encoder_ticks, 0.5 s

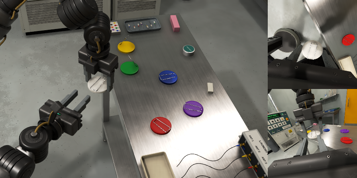R joints 84 4 -81 94 -14 1 -96, 473 260 158, -4 100 -9, 100 4 0, 33. L joints -32 142 43 107 -73 38 58, 474 356 138, 0 1 -100, 100 2 0, 68. Torso joints 555. Camera 922 -295 948, -31 61 -73, 87 50 5
2998,2090,1122,3115,1891,2064,954,33,1679,3664,2541,3270,1214,2483,2704,68,555

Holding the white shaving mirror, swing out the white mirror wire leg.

2998,2068,1120,3093,1893,2064,950,33,1679,3660,2550,3283,1220,2484,2736,58,555
